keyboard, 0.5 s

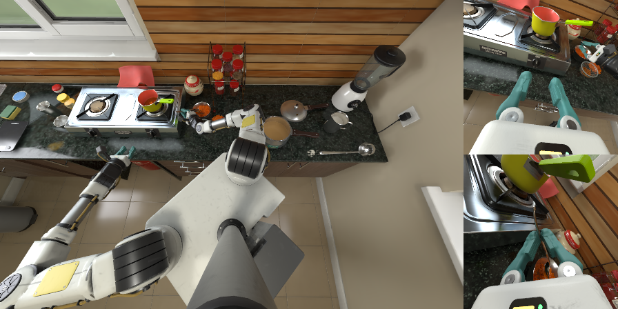R -291 776 577, -70 16 70, 27 -85 46, 1. L -492 678 287, 0 45 89, 100 0 -1, 29. Camera 913, 0 93 36, 100 0 0

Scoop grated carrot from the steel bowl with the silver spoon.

R> a1 f14 w5 k4 e2 j4 x1
